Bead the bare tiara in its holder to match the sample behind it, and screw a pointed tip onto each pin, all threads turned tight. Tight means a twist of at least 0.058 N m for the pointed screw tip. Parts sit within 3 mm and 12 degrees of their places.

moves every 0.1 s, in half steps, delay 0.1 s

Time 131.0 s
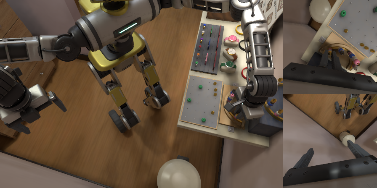C561 R419640305500600500583500556110e362605345 L581691323500600500499500600012e580622394

L500500500500614500500
L500500500500614500500e500500500
L500500500500614500500
L500500500500606500500
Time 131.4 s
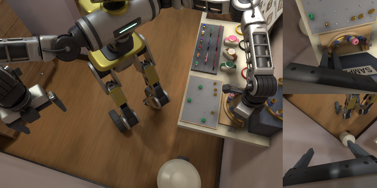C561 R419640306500600500583500556110e362605345 L581691323500600500574500568012e581624394

L500500500500568500500
hold
L500500500500504500500
hold
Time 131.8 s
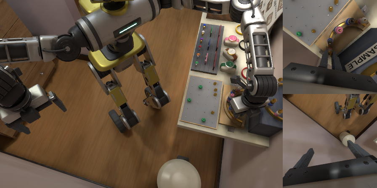C561 R419640306500600500583500556110e362605345 L581691323500600500597500523012e581625395

hold
L500500500500500500510
L500500500500500500507
hold
hold
